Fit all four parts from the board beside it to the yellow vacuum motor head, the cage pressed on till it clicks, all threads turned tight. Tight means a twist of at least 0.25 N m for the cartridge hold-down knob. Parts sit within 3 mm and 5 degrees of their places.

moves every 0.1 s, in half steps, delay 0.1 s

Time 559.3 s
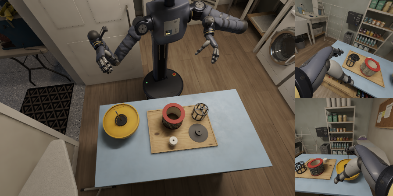C560 R441669406565567463486463408096t515488623i521606624m504606625r487607622l472604602e422722469 L582681425450565443428506569096t515512623i521394624m504394625r487393622l472396602e658682495

hold
R500496500 L500496500
R500490500e500490500 L500490500e500490500
R500480500e502480501 L500480500e500480500
R500470500e502470501 L500470500e500470500
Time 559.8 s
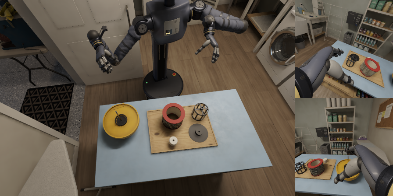C560 R441667406565567463486463408096t515488623i521606624m504606625r487607622l472604602e422721469 L582679425450565443428506569096t515512623i521394624m504394625r487393622l472396602e658681495

R499462502e500462500 L502462501e500462500
R499454502e496456498 L502454501e500456500
R500448500e495452497 L500448500e499454497
R502452501e496452498 L500452500e499454497
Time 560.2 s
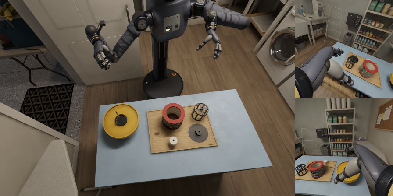C560 R441658406565567463486463408096t515488623i521606624m504606625r487607622l472604602e422713469 L582670425450565443428506569096t515512623i521394624m504394625r487393622l472396602e658673495

R502458501e500458500 L499458502e500458500
R500460500e502460501 L499460502e500460500
R500456500e500456500 L500456500e498458499
R500454500e498456499 L500456500e500456500
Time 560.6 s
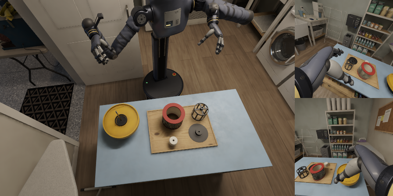C560 R441648406565567463486463408096t515488623i521606624m504606625r487607622l472604602e421703469 L582660425450565443428506569096t515512623i521394624m504394625r487393622l472396602e658663494

R500458500e500460500 L500460500e500458500
R500460500e500460500 L500460500e500460500
R500460500e502462501 L500460500e500460500
R500458500e500460500 L500458500e500458500
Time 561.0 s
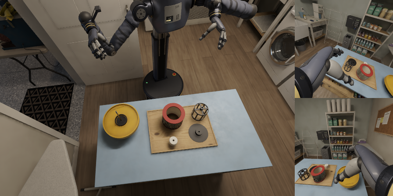C560 R441639406565567463486463408096t515488623i521606624m504606625r487607622l472604602e421693469 L582651425450565443428506569096t515512623i521394624m504394625r487393622l472396602e658654494

R500460500e502462501 L500462500e500460500
R502460501e502460501 L500460500e500460500
R502460501e502460501 L502458501e502458501
R500460500e500460500 L502458501e502458501
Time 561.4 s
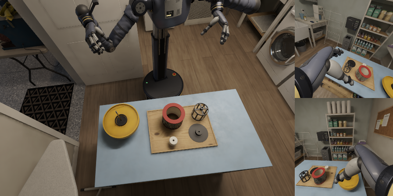C560 R441630406565567463486463408096t515488623i521606624m504606625r487607622l472604602e421684469 L582642425450565443428506569096t515512623i521394624m504394625r487393622l472396602e658645494

R499460502e500460500 L499460502e500462500
R499458502e500460500 L500460500e500460500
R500460500e500460500 L500460500e500460500
R500460500e500460500 L500460500e500460500
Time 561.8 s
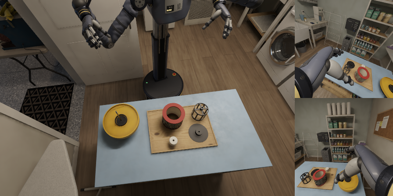C560 R441621406565567463486463408096t515488623i521606624m504606625r487607622l472604602e421676469 L582633425450565443428506569096t515512623i521394624m504394625r487393622l472396602e658636494

R500460500e500460500 L500460500e500460500
R500462500e502462501 L500462500e500462500
R500468500e505468503 L500468500e501464503
R500478500e507476504 L500478500e502472505
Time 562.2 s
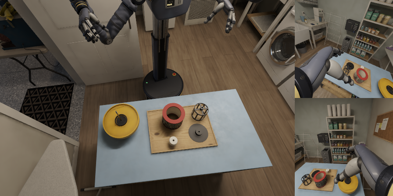C560 R441612406565567463486463408096t515488623i521606624m504606625r487607622l472604602e421667469 L582624425450565443428506569096t515512623i521394624m504394625r487393622l472396602e658627494

R500488500e504486502 L502488501
hold
L500498500
R500498500
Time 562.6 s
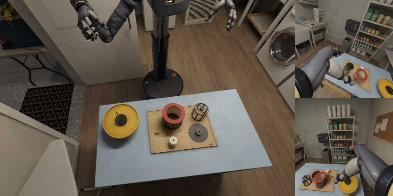C560 R441610406565567463486463408096t515488623i521606624m504606625r487607622l472604602e422664469 L582622425450565443428505569096t515512623i521394624m504394625r487393622l472396602e658623495

hold
hold
B503500504
B512500515
B525501532
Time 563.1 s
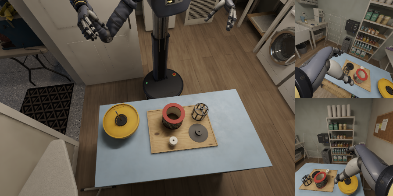C560 R441610406565566463486463408096t515488623i521606624m504606625r487607622l472604602e423664468 L582622425450565443428506569096t515512623i521394624m504394625r487393622l472396602e658623495

R509502487 L507504490 B538502548
B546502559
R515502485 B550503563
B549503562
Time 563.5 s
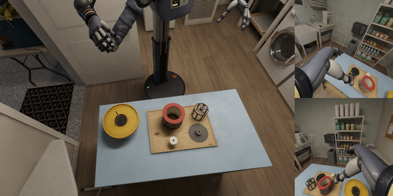C560 R464610382569566472498463407096t515488623i521606624m504606625r487607622l472604602e438664441 L601622420459565437419506559096t515512623i521394624m504394625r487393622l472396602e668623499

B543502554
B534501541
B521501527
R489498508
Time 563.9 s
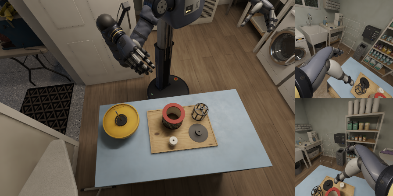C560 R499610355573567484514463408096t515488623i521606624m504606625r487607622l472604602e461663410 L628623415469565431411505545096t515512623i521394624m504394625r487393622l472396602e679623505

R487498507
hold
L494496503
hold
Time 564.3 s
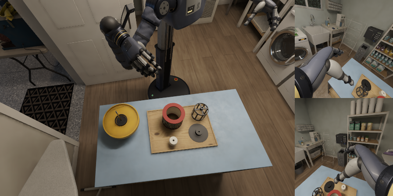C560 R501610354573566485515463408096t515488623i521606624m504606625r487607622l472604602e464663407 L629622416471565430410506543096t515512623i521394624m504394625r487393622l472396602e680623506

hold
hold
hold
hold
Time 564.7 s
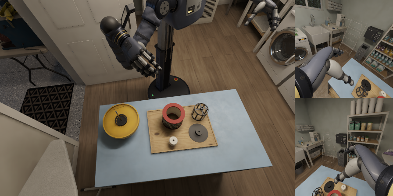C560 R502610353573567485515463408096t515488623i521606624m504606625r487607622l472604602e464663407 L630622415470565430410505543096t515512623i521394624m504394625r487393622l472396602e680623506

hold
Rr500497501
Ri501500500m501500500r500476499l501488505
Ri502500500m502500500r501442481l505457504
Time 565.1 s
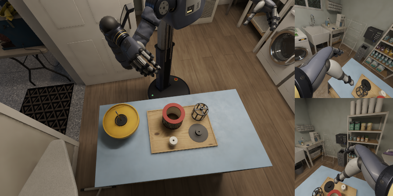C560 R501610354573566485515463408096t515488623i521606624m504606625r487606622l472604602e464663407 L629622416471565430410506543096t515512623i521394624m504394625r487393622l472396602e680623506

Rr502440455l507437481
Ri502500500r502462451l505450456
Rr501489467l503477458
Rr501499488
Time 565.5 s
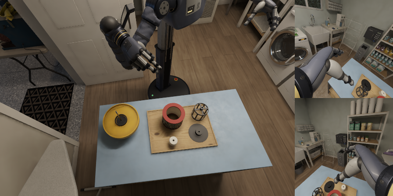C560 R502610354573567485515463408096t515488623i523605624m506606625r489541582l478541586e464663407 L629622416471565430410506543096t515512623i521394624m504394625r487393622l472396602e680623506

Rr501500498l500501491
Rr501500498l500501496
R504498500501500498500r500500498l500501497
R509492500502498492500r500500496
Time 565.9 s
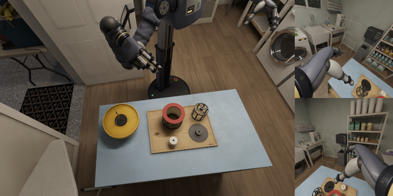C560 R502610354573567485515463408096t515488623i524605624m506606625r490540570l478539561e464663407 L629622416471565430410506543096t515512623i521394624m504394625r487393622l472396602e680623506

R517486502502496483500e504504502
R526480503504492475500e503506504
R532474504509490466500e505508503
R536466506513488459500e508508502
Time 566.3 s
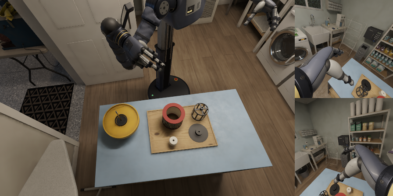C560 R506607354581558489514463408096t515488623i524605624m506606625r490540567l479539560e465664408 L629622416471565430410506543096t515512623i521394624m504394625r487393622l472396602e680623506

R536456508517486452500e510510503
R536448513521482443500e512512504
R533442515528476436500e513514505
R525436513533472429500e513516505
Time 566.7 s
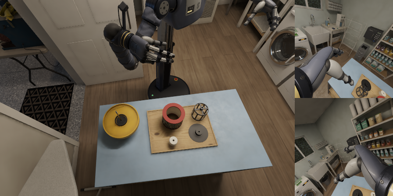C560 R514596357596526504512471405096t515488623i524605624m506606625r490540567l479539560e466666408 L629622416471565430410506543096t515512623i521394624m504394625r487393622l472396602e680623506

R512430511541468424500e515516506
R499428506549462417500e517516507
R483430498555454414500e519518508
R466436486562448411500e519518508
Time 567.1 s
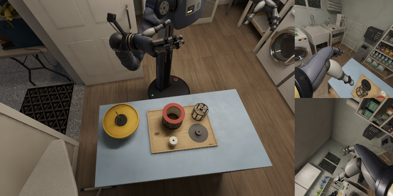C560 R517579360590466527525491404096t515488623i524605624m506606625r490540567l479539560e469669409 L629622416471565430410506543096t515512623i521394624m504394625r487393622l472396602e680623506

R450448471568442407500e520518509
R438466451573436406500e520520509
R432488432574430404500e523520508
R433516414576426400500e522520510
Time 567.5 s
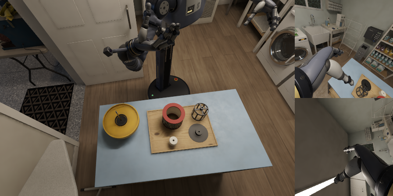C560 R505565353533408520565506424096t515488623i524605624m506606625r490540567l479539560e473673411 L629622416471565430410506543096t515512623i521394624m504394625r487393622l472396602e680623506

R441548398577424398500
R456578388578424397500
R473606386577424394500
R497632392577426394500
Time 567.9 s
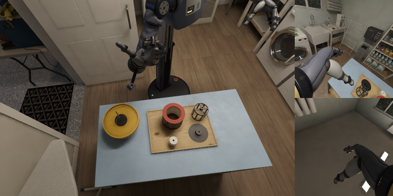C560 R491572333470410470591482463096t515488623i524605624m506606625r490540567l479539560e478677413 L629622416471565430410506543096t515512623i521394624m504394625r487393622l472396602e680623506

R524650401577432394500
R546664418578438392500e521514511
R569670439577444394500e518512512
R586670462577452398500e518512512
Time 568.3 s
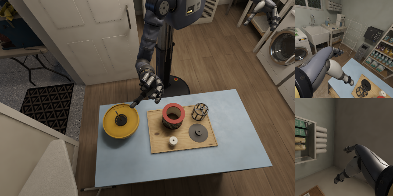C560 R494609305461493408561424480096t515488623i524605624m506606625r490540567l479539560e483680415 L629622416471565430410506543096t515512623i521394624m504394625r487393622l472396602e680623506

R588674479581464408500e518512509
R576690489587476418500e517510507
R564700503591484428500e513508505
R553690519587490440500e511506506
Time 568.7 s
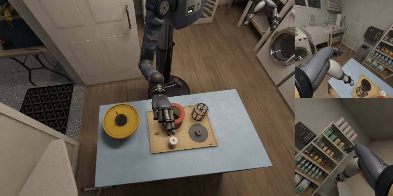C560 R513652300507562422513422439096t515488623i524605624m506606625r490540567l479539560e488683418 L629622416471565430410506543096t515512623i521394624m504394625r487393622l472396602e680623506

R519668524573498457500e505504507
R484648521557504474500
R471630525547506484500
R473612529539506487500
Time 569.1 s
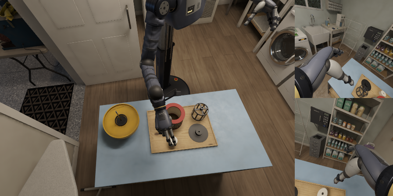C560 R520691306535587466494466406096t515488623i524605624m506606625r490540567l479539560e489684419 L629622416471565430410506543096t515512623i521394624m504394625r487393622l472396602e680623506

R478592529533506488500
R482574525528504490500
R488556523521504491500
R491540518514502494500
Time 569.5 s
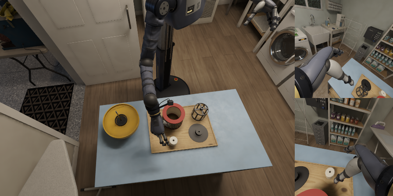C560 R515713313542590488488492401096t515488623i524605624m506606625r490540567l479539560e488685421 L629622416471565430410506543096t515512623i521394624m504394625r487393622l472396602e680623506

R494524511508502498500
R497510505
R499502502502500501500
hold
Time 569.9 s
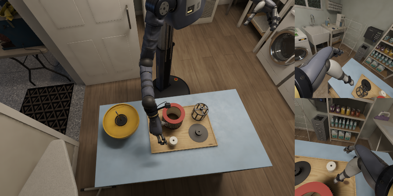C560 R514719316545589493486500401096t515488623i524605624m506606625r490540567l479539560e488685422 L629622416471565430410506543096t515512623i521394624m504394625r487393622l472396602e680623506

hold
R502508501t500502501i500497501m500498500
R500518500498500499500t500510501i500487501m500490500
R500532500t500511501i500485501m500488500
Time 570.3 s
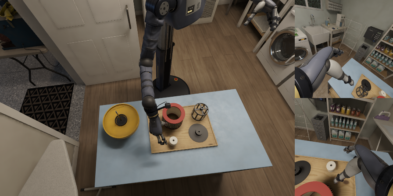C560 R514719316545589494487500401096t515488623i524605625m506606625r490540567l479539560e488685422 L629622416471565430410506543096t515512623i521394624m504394625r487393622l472396602e680623506

R500542500t500513501i500489500m500488500
R502536501t500505501i500501500m500498500
R502524501t500520500i499493500m500491499r500500498l500500498
R500512500t500502500i499500500m500499500r500500499l501500500
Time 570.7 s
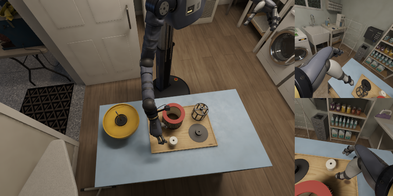C560 R514727316545589494487500401075t515502625i524591626m506593625r490540567l479539560e489686423 L629622416471565430410506543096t515512623i521394624m504394625r487393622l472396602e680623506

Rt500515499i499491500m500491499r500501498l500500499
Rt500494499i501501499m500499500r500500501l500500501
hold
Ri501503500
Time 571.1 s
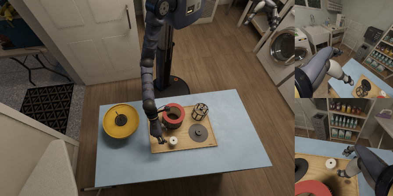C560 R514728316545589494487500401058t515513625i523585626m506587625r490540565l479539559e489686423 L629622416471565430410506543096t515512623i521394624m504394625r487393622l472396602e680623506

hold
hold
hold
R507506499
R516516495
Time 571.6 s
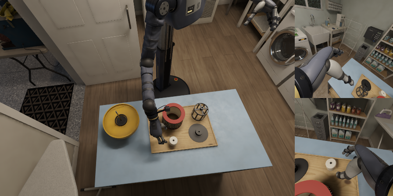C560 R514728316545589494487500401068t515505624i524588626m506588625r490540566l478539560e489686423 L629622416471565430410506543096t515512623i521394624m504394625r487393622l472396602e680623506

R528530490
R539542487
R550554484
R552562483
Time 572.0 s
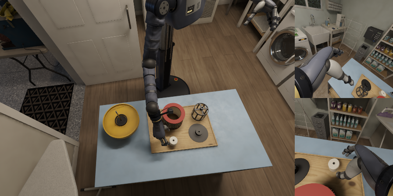C560 R520735314545589494487500401068t515505624i524588626m506588625r490540566l478539560e493686420 L629622416471565430410506543096t515512623i521394624m504394625r487393622l472396602e680623506

R535560489
R514552496
R502538501
R497522501
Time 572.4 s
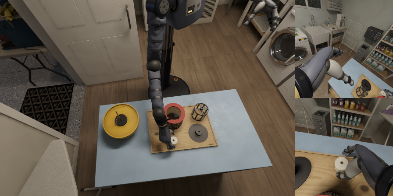C560 R527748311545589494487500401068t515505624i524588626m506588625r490540566l478539560e500684415 L630622416471565430410505543096t515512623i521394624m504394625r487393622l472396602e680623506

R498510499
R501504498
hold
hold
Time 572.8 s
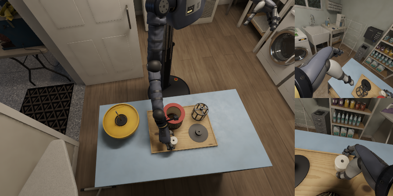C560 R527751311545589494487500401068t515505624i524588626m506588625r490540566l478539560e501684414 L629622416471565430410506543096t515512623i521394624m504394625r487393622l472396602e680623506

hold
hold
Rt500506500i500493499m500495500
Ri500490499
Rt500506500i500495500m500495500
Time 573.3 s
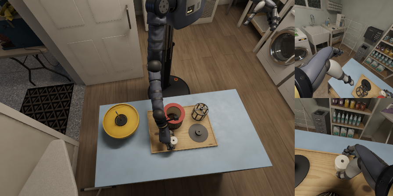C560 R527751311545589494487500401062t515508624i524584625m506586625r490540566l478539560e501684414 L629622416471565430410506543096t515512623i521394624m504394625r487393622l472396602e680623506

Rt500505500i500496500m501495500
Rt500504500m501495500
Rt500504500i499497500m500498500
Rt501518498i499490500m500493499r500501498l501500498
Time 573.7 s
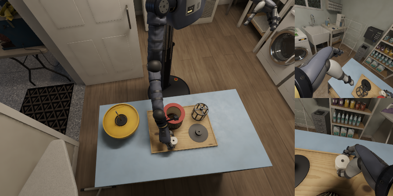C560 R527751311545589494487500401051t515514624i524579625m507580625r490540566l478539560e501684414 L629622416471565430410506543096t515512623i521394624m504394625r487393622l472396602e680623506

Rt502529494i499485498m499488497r500500497
R500494500t502526494l501500497
R499484502t501520496i499487498m500490498r500500497
R496466503500502500500t501513498i499490499m500493499r500500497l501500497
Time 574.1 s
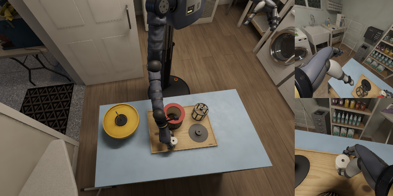C560 R527750311545589494487500401045t515518624i524578625m506578625r491540563l479539557e501684414 L629622416471565430410506543096t515512623i521394624m504394625r487393622l472396602e680623506

R488444505500504500500t501509499i499492499m500495500
R473430513500510500500t501507499i499494499m500497499r500500497l500500498
R453426520501518498500t501506500i499495500m500498500l500500498
R435430528501526498500t501505500i499496500m500499500r499501498l500501498e490520549
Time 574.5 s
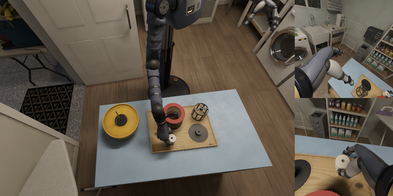C560 R523737313544589491481500402047t515515624i524577625m506578625r491540560l479539554e498686420 L629622416471565430410505543096t515512623i521394624m504394625r487393622l472396602e680623506

R424438532500530500500t501504500i499497500r499502499l500501500
R420444534500532500500t501503500r499501501
R418444533500532500500m500499500r500500502l500500502
R418446533500532500500t500503500m500500499r500500503l500500502
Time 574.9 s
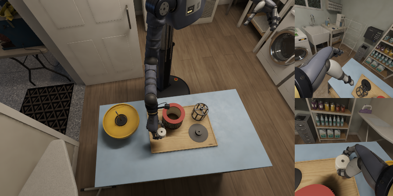C560 R506724320542589481459499409048t515514625i524577626m506578625r490541560l479540554e496690430 L629622416471565430410506543096t515512623i521394624m504394625r487393622l472396602e680623506

R420446534500532500500t500503500i500498500r500500503l500499502
R420446534500532500500m500501500l500499502
R418444533502534501500t500502500r500500502
R419444532503534499500i500498499l501500502
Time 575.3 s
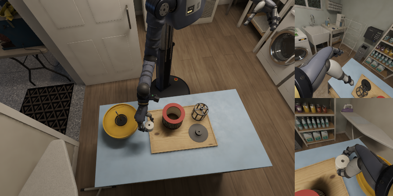C560 R488712327535589471438499422049t515514625i524578626m506579625r490541563l478539557e495692437 L629622416471565430410506543096t515512623i521394624m504394625r487393622l472396602e680623506

R421446533500532500500m500499500
R421446533500532500500r500500501
R421446533500532500500t500504499i500497500
R419444532500532500500t501506499m500498500r500500499l500500499
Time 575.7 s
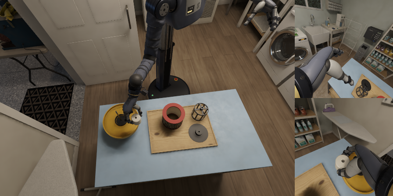C560 R470699334528589463420500440049t515514625i524577625m506579625r490541564l479539558e494692438 L629622416471565430410506543096t515512623i521394624m504394625r487393622l472396602e680623506

R419444532502532501500r500500498l500500498
R419444532502532501500t501504500
R421444533500532500500t500503500m500499500
R428462529500530500500
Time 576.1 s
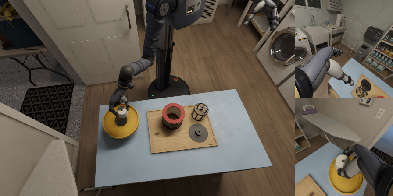C560 R452687340518589457408500461048t515515624i524578626m506578625r490541563l479539556e491690434 L629622416471565430410506543096t515512623i521394624m504394625r487393622l472396602e680623506

R441494525502526501500t500503500e486494497
R460516515502518501500t500502500r500500501l500500501
R483524507i499498500
R496520503
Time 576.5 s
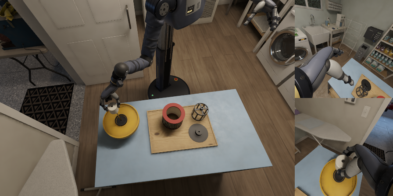C560 R440686345510589455403500477049t515514625i524577626m506578625r490541563l479539557e488689433 L629622416471565430410506543096t515512623i521394624m504394625r487393622l472396602e680623506

Rm500500499r500500501
R500502500l501500501
hold
Rm500500501
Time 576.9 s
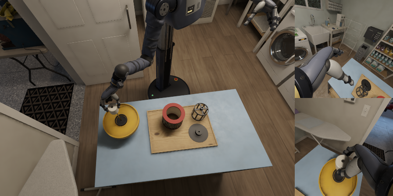C560 R440688345510589456403500477049t515514625i523577626m506578625r490541564l479539558e488689434 L629622416471565430410506543096t515512623i521394624m504394625r487393622l472396602e680623506

Rt501504500m500499501
Ri500497499m500499500r500500499l500500499
hold
Rt500503500
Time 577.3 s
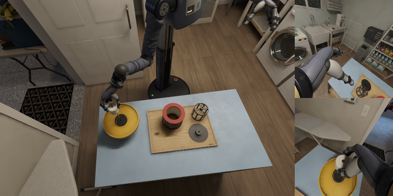C560 R440688345510589456403500477048t515514625i524577625m506578625r490541564l479539558e489689434 L629622416471565430410506543096t515512623i521394624m504394625r487393622l472396602e680623506

Ri500498500
hold
R502504501502500501500
R507512504506500501500
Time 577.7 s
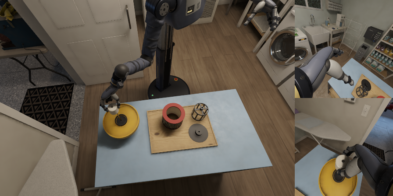C560 R440688345510589456403499477049t515514625i524577625m506578625r490541563l479539557e489689434 L629622416471565430410506543096t515512623i521394624m504394625r487393622l472396602e680623506

R509520505508500502500
R505524503
R502528501
R500530500t500502499r500500501l500500501
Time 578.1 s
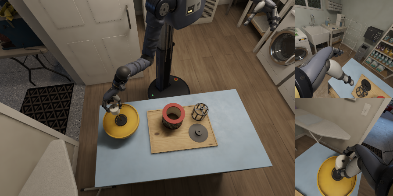C560 R441693346509591459403499477049t515514625i524577625m506578625r490541563l479539557e489690435 L629622416471565430410506543096t515512623i521394624m504394625r487393622l472396602e680623506

R500536500
R500550500
R500560500t500504500
R500564500t501505500i500497500r500500499l500500499e508506523
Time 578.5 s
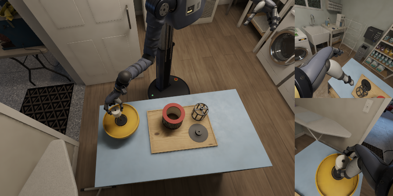C560 R441703345509591459403499477049t515514624i524577625m506578625r490541564l479539558e492691438 L629622416471565430410506543096t515512623i521394624m504394625r487393622l472396602e680623506

R499566502t501506500r500500498
R499566502t501504500l501501498
R500564500t500503500
R502562501l501500500
